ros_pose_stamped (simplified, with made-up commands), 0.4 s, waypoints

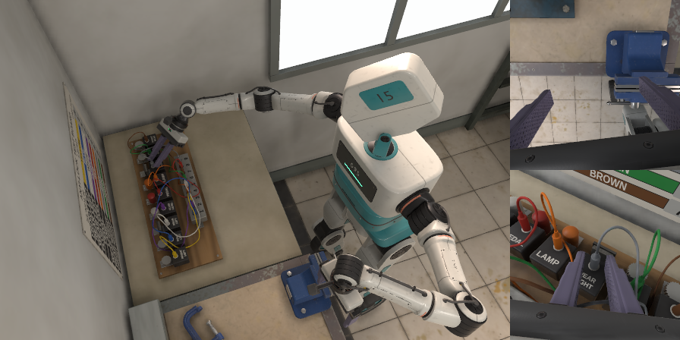R 685 -549 74, 76 20 -62, 26 -97 0, 30. L 399 300 281, 0 0 -100, 0 -100 0, 128. Base. Camera 742 540 1576, -22 -48 -85, -89 45 -2
right_pose: {position: {x: 0.6850, y: -0.5486, z: 0.0744}, orientation: {x: -0.891, y: -0.118, z: -0.434, w: 0.056}}
right_gripper: {position: 0.0303}
left_pose: {position: {x: 0.3991, y: 0.3001, z: 0.2810}, orientation: {x: 1.000, y: 0.000, z: 0.000, w: 0.000}}
left_gripper: {position: 0.1280}
base: {forward: 0.0000, left: 0.0000, turn_left: 0.000}

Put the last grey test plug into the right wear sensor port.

right_pose: {position: {x: 0.6530, y: -0.5511, z: 0.1433}, orientation: {x: -0.893, y: -0.119, z: -0.430, w: 0.055}}
left_pose: {position: {x: 0.3993, y: 0.3000, z: 0.2806}, orientation: {x: 1.000, y: 0.000, z: 0.000, w: 0.000}}
